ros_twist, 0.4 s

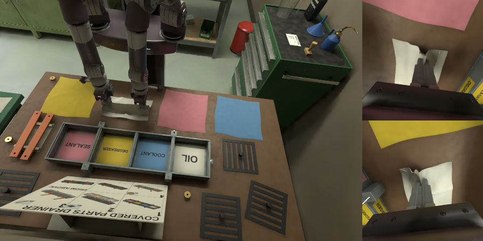R 381 -92 45, 1 1 -100, -100 0 -1, 3. L 377 83 46, 0 -1 -100, 100 1 0, 2. Base. Camera 916 264 812, -53 2 -85, -9 99 8

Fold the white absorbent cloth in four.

right_twist: {linear: {x: -0.001, y: -0.002, z: 0.114}, angular: {x: 0.00, y: 0.00, z: 0.00}}
right_gripper: {position: 0.004}
left_twist: {linear: {x: -0.004, y: 0.002, z: 0.112}, angular: {x: 0.00, y: 0.00, z: 0.00}}
left_gripper: {position: 0.000}
cmd_vel: {linear: {x: 0.000, y: 0.000}, angular: {z: 0.000}}
